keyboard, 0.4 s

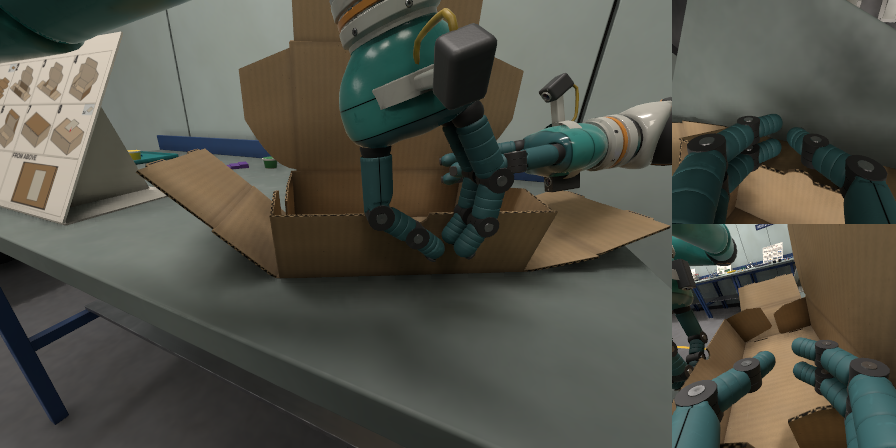R 147 64 334, -98 18 1, 5 19 98, 14, tips 0 -16 146, 12 15 147, -12 15 147. L 87 93 202, 36 93 1, -93 36 -5, 4, tips 0 11 145, 12 -10 147, -12 -9 146. Base. Head 4 22. Camera 152, 0 38 93, 100 0 0

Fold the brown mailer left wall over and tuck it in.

R> z5 thumb 0 -1 0 index 0 1 0 middle 0 1 0 L> a1 r1 w10 middle 0 -1 1
